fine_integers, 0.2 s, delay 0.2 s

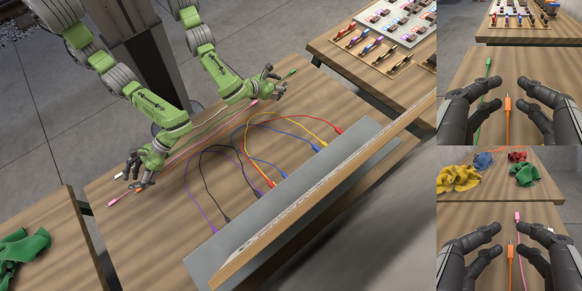R 522 -321 85, 3 -87 -50, -100 -3 0, 20, tips 18 -18 146, 18 18 146, -18 18 147, -18 -18 147. L 532 314 85, 3 86 -50, 100 -4 0, 20, tips 18 18 147, 18 -18 147, -18 -18 146, -18 18 146. Base. Camera 875 -154 710, -40 19 -90, 59 80 -10
52238,-32123,8468,16067,-15647,9329,1982,1842,-1827,14611,1842,1755,14642,-1842,1756,14671,-1842,-1791,14660,53247,31413,8535,-16176,-15631,-9347,2032,1842,1838,14696,1842,-1794,14661,-1842,-1793,14641,-1842,1806,14641,0,0,0

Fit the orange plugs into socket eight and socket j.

52104,-31939,7433,15819,-15833,9143,2015,1842,-1835,14611,1842,1760,14673,-1842,1738,14644,-1842,-1820,14670,53126,31755,7448,-15857,-15856,-9149,2025,1842,1836,14698,1842,-1869,14662,-1842,-1801,14636,-1842,1759,14649,-2,1,0
